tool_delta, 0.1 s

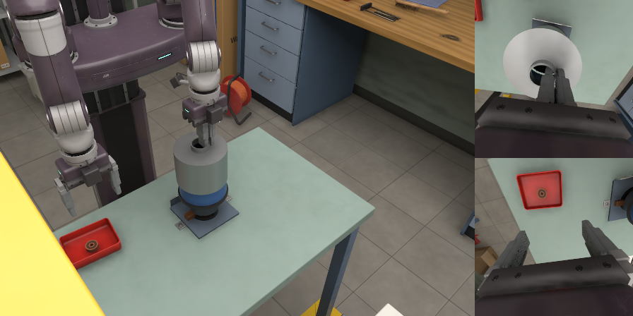R -306 675 631, 0 100 1, 78 -1 63, 94. L -66 635 789, 0 100 0, 77 0 64, 7. Base. Camera 886, 1 66 75, 100 -2 0

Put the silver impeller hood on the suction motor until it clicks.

R499501500 L500501500500500500493 B500500500
